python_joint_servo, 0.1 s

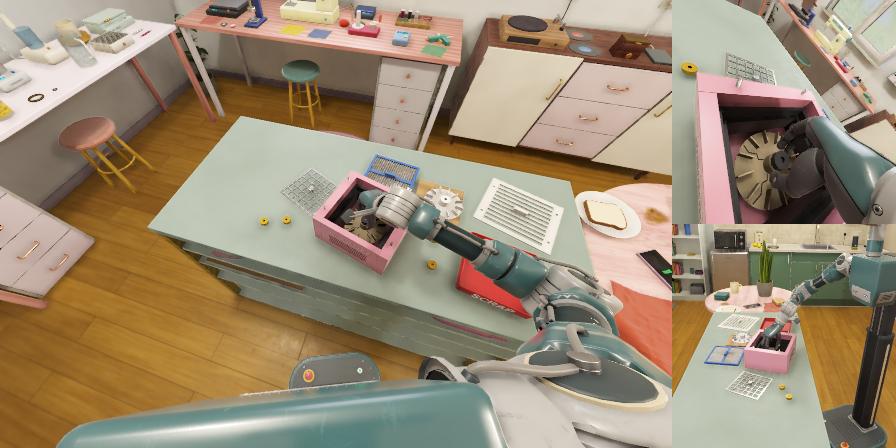R joints 29 47 -51 114 24 -67 49, 503 -131 68, 1 1 -100, 99 13 1, 34, tips 15 22 125, 24 71 126, 6 71 125, -10 41 61, -22 40 56. Torso joints 761. Base. Head -5 58. Camera 121 -10 668, 53 -4 -85, -9 -100 0
arm.servo_j([0.503, 0.817, -0.894, 1.995, 0.415, -1.174, 0.859])
arm.gripper.move(0.034)
arm.move_thumb(0.015, 0.022, 0.125)
arm.move_index(0.024, 0.071, 0.126)
arm.move_middle(0.006, 0.071, 0.125)
arm.move_ring(-0.010, 0.041, 0.061)
arm.move_little(-0.022, 0.040, 0.056)
torso.move(0.761)
base.move(0.000, 0.000, 0.000)
head.move(-0.086, 1.012)

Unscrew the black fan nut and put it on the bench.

arm.servo_j([0.465, 0.659, -0.849, 1.991, 0.183, -1.514, 1.202])
arm.move_thumb(0.015, 0.023, 0.125)
arm.move_index(0.023, 0.071, 0.126)
arm.move_middle(0.007, 0.072, 0.125)
arm.move_ring(-0.010, 0.040, 0.064)
arm.move_little(-0.021, 0.039, 0.058)
head.move(-0.084, 1.009)
